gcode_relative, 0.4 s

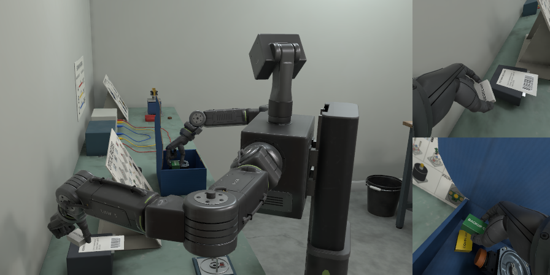R 494 -333 104, -13 24 -96, 88 47 0, 15, tips 14 20 104, 14 58 106, 5 37 53, -9 36 47, -18 35 43. L 454 375 161, -8 -37 -93, -98 21 0, 29, tips 13 -10 105, 12 -65 105, 5 -38 52, -9 -36 47, -18 -35 43. Base. Camera -103 1150 655, 29 -92 -26, -95 -31 2

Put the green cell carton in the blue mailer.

T1 G91 G1 X-0.7 Y1.7 Z-36.8 A0.0 B0.0 C0.0 S0.1
T2 G91 G1 X0.0 Y0.0 Z0.0 A0.0 B0.0 C0.0 S13.9
